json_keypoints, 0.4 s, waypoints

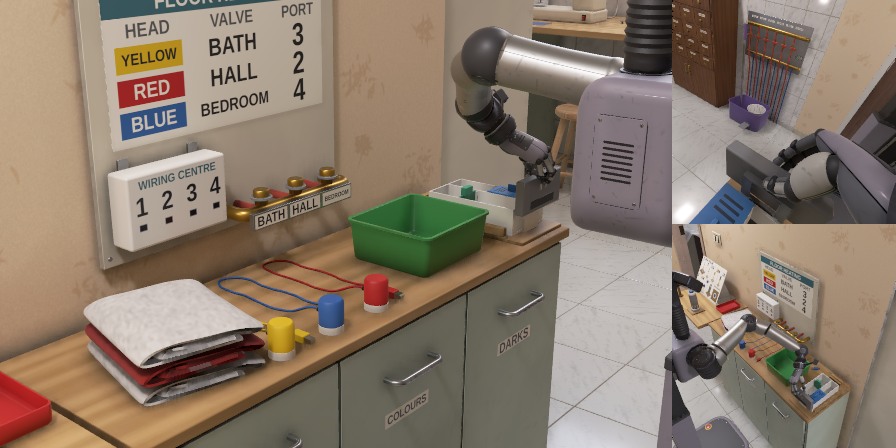R 404 -407 117, 4 -52 -85, -100 -2 -3, 14, tips 13 25 106, 17 52 106, 3 53 105, -9 34 55. Base. Camera -411 1186 619, 61 -73 -32, -77 -64 -1
{"arm": {"points": [399.2, -345.0, 219.3, 420.8, -406.8, 117.3, 386.4, -407.5, 116.2], "thumb": [13.3, 25.5, 105.7], "index": [17.3, 52.5, 105.8], "middle": [3.2, 52.7, 105.3], "ring": [-8.5, 33.9, 55.3]}, "base": [0.0, 0.0, 0.000]}

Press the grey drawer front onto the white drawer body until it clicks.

{"arm": {"points": [400.2, -345.4, 202.3, 413.2, -406.8, 99.6, 393.1, -407.0, 99.1], "thumb": [14.2, 41.9, 100.9], "index": [17.1, 42.6, 103.1], "middle": [3.6, 46.9, 102.8]}, "base": [-0.3, 0.0, 0.000]}
